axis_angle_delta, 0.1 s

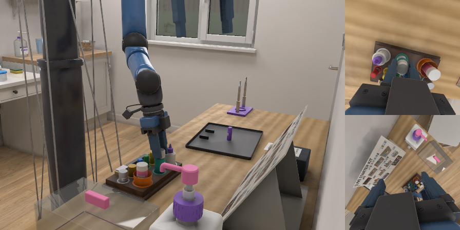R 731 -84 484, 15 3 -99, -36 -93 -8, 94. L 476 32 93, 20 7 -98, 34 -94 0, 30. Base. Camera 1193 -606 517, -69 66 -30, 68 73 4

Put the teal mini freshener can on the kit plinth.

right position: -0.3 -0.6 -0.9; rotation: 0.00 0.01 -1.00 1.5; gripper: 7.6
left position: 0.0 0.0 -0.1; rotation: 0.83 -0.54 0.14 0.1; gripper: 4.0
base: 0.0 0.0 0.0
